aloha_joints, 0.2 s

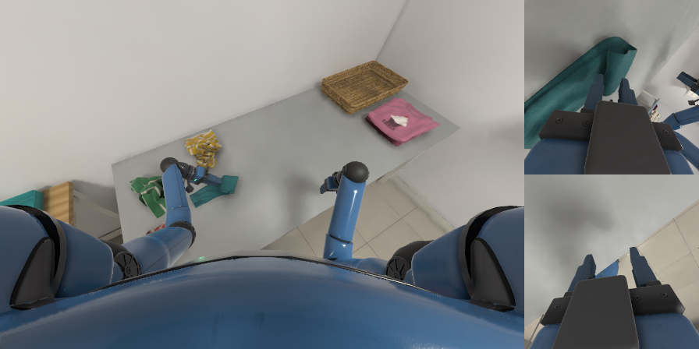R joints 16 -3 122 3 -109 -14, 424 -301 919, 18 0 -98, 0 -100 0, 60. L joints 23 15 75 45 -105 -15, 499 226 852, 2 -73 -68, 2 -68 73, 29. Torso joints 717. Base. Head 0 60. Camera 97 1 1626, 50 0 -87, 0 -100 0
[0.396, 0.269, 1.301, 0.786, -1.838, -0.260, 0.30, 0.271, -0.045, 2.122, 0.047, -1.906, -0.249, 0.64, 0.717, 0.000, 0.000, 0.000, 0.002, 1.048]

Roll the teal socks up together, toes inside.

[0.351, 0.243, 1.434, 0.701, -1.869, -0.186, 0.44, 0.271, -0.045, 2.122, 0.047, -1.906, -0.249, 0.64, 0.717, 0.000, 0.000, 0.000, 0.003, 1.048]
